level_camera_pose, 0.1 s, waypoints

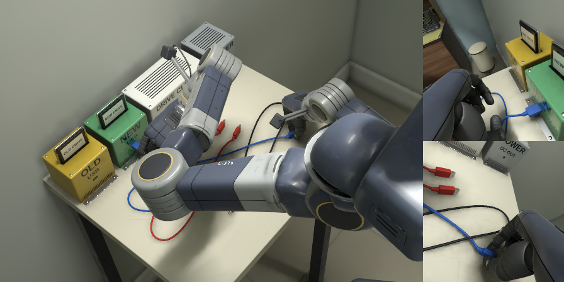R 106 1096 887, 0 100 -1, -37 0 93, 0, tips 15 36 124, 17 55 126, 6 43 73, -10 40 65, -21 39 58. L -195 1026 804, -31 94 13, 63 11 77, 8, tips 18 -30 107, 18 -64 108, 7 -43 74, -10 -40 66, -21 -39 59. Base. Camera 1112, -6 78 62, 100 7 0
R527774472500600499463500593000t500500500i500500500m500500500r500500500l500500500 L451757451469594513563511577008t500500500i500500500m500500500r500500500l500500500 B500500500

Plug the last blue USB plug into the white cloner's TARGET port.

R526774472499600500463500593000t501513495i502486495m500500496r500500496l501500497 L451757451469594513563511577009i500499500r500500499
